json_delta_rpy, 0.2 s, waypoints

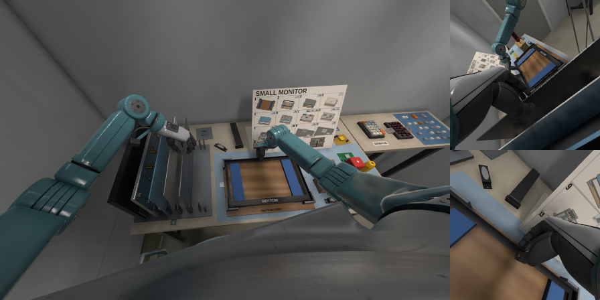R 471 -313 25, -32 12 -94, 92 -18 -34, 15, tips 15 32 125, 21 62 126, 4 61 125. L 474 40 222, 0 2 -100, 18 98 2, 20, tips 15 -29 124, 21 -64 125, 4 -65 125. Base. Head -16 54. Camera 95 -20 714, 56 -16 -81, -27 -96 0

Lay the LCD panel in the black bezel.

{"right": {"position": {"x": 0.0, "y": 0.1, "z": 0.8}, "rotation": {"roll": 0.0, "pitch": 0.7, "yaw": 0.1}, "grip": 0.16, "thumb": {"thumb_x": -0.3, "thumb_y": -1.2, "thumb_z": -0.7}, "index": {"index_x": -0.2, "index_y": 0.5, "index_z": 0.0}, "middle": {"middle_x": 0.0, "middle_y": -0.3, "middle_z": 0.1}}, "left": {"position": {"x": 0.1, "y": -0.3, "z": -9.6}, "rotation": {"roll": -0.2, "pitch": -0.1, "yaw": 0.4}, "thumb": {"thumb_x": 0.0, "thumb_y": -1.3, "thumb_z": 0.0}, "index": {"index_x": 0.0, "index_y": 1.4, "index_z": 0.0}, "middle": {"middle_x": 0.0, "middle_y": 1.0, "middle_z": 0.0}}, "base": {"forward": -0.4, "left": -0.2, "turn_left": 0.0}, "head": {"pan": -0.5, "tilt": -0.2}}
